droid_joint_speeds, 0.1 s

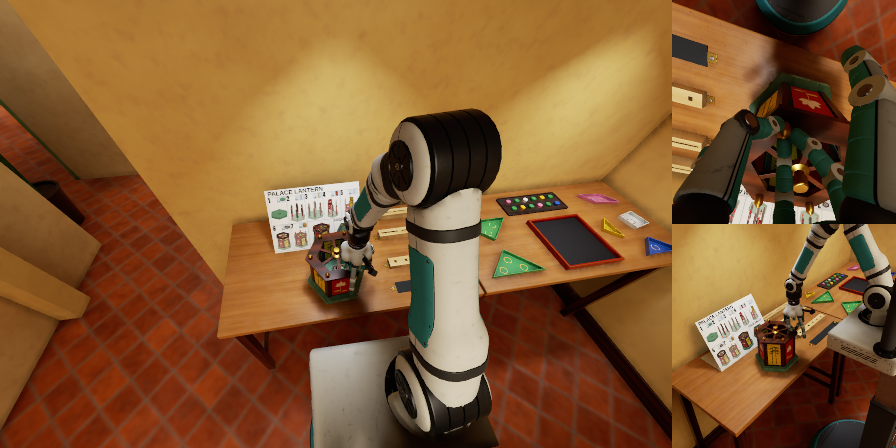R joints -8 25 129 -1 26 -47, 457 52 1045, 0 -1 -100, 57 82 0, 10, tips 0 -13 145, 89 -29 145, 8 11 146, -7 11 146, -90 -29 145. Torso joints 873. Base. Camera 19 177 1816, 64 -8 -76, -13 -99 0

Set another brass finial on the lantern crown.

[-0.01, 0.07, -0.01, 0.00, -0.05, 0.02, 1.00, 0.000, 0.000, 0.000, 0.000, 0.000, 0.000, 0.000, 0.000, 0.000, 0.000, 0.000, 0.000, 0.000, 0.000, 0.000, 0.000, 0.000, 0.000, 0.00]
